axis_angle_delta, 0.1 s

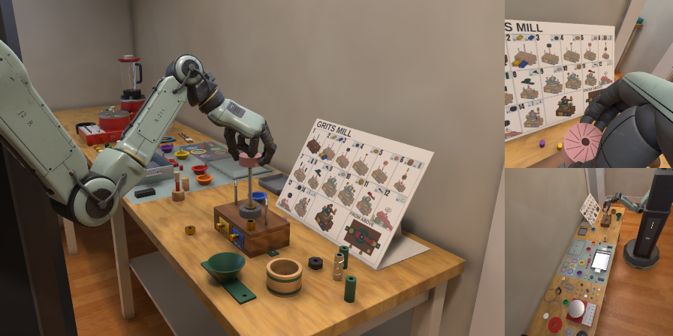R -41 580 1009, -21 26 -94, 76 65 0, 48, tips 19 19 149, 30 87 150, 8 87 150, -13 52 67. Base. Camera 815 49 1327, -80 50 -33, 53 85 0

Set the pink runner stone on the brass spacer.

position: 0.0 0.0 -2.4; rotation: -0.97 -0.23 -0.03 0.1; gripper: 3.4; thumb: 0.1 1.4 -0.2; index: -0.1 -0.7 -0.1; middle: 0.0 -0.6 -0.2; ring: 0.0 0.0 0.0
